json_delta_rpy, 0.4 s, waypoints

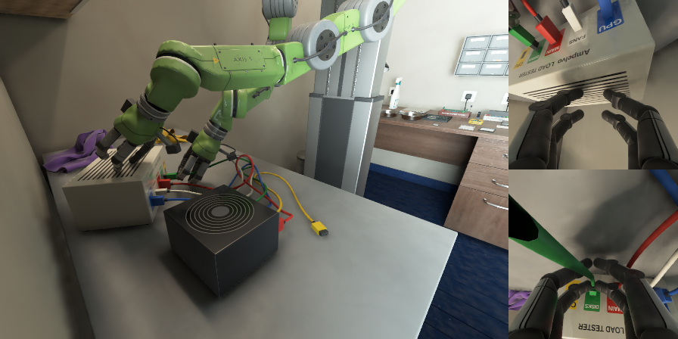R 593 -94 36, 45 -37 -81, 52 85 -9, 1, tips 18 -8 147, 18 8 147, -18 9 143, -18 -9 143. L 740 -94 141, 36 -62 -70, 86 51 0, 28, tips 19 22 146, 18 -22 147, -18 -22 146, -18 22 146. Base. Camera 858 468 325, -63 -66 -41, -72 69 -2

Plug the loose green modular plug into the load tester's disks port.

{"right": {"position": {"x": 8.2, "y": -4.8, "z": -0.2}, "rotation": {"roll": 0.1, "pitch": 0.1, "yaw": -0.1}, "grip": 0.01, "middle": {"middle_x": 0.0, "middle_y": -16.4, "middle_z": -8.6}, "ring": {"ring_x": 0.0, "ring_y": 16.8, "ring_z": -8.9}}, "left": {"position": {"x": -2.5, "y": 1.3, "z": -14.9}, "rotation": {"roll": 0.6, "pitch": 0.1, "yaw": 0.1}, "grip": 0.21, "thumb": {"thumb_x": 0.4, "thumb_y": 0.2, "thumb_z": 0.2}, "index": {"index_x": 0.0, "index_y": 1.5, "index_z": 1.3}, "middle": {"middle_x": 0.0, "middle_y": 0.5, "middle_z": 0.0}, "ring": {"ring_x": 0.0, "ring_y": -0.1, "ring_z": 0.0}}, "base": {"forward": 0.1, "left": 0.0, "turn_left": 0.0}}
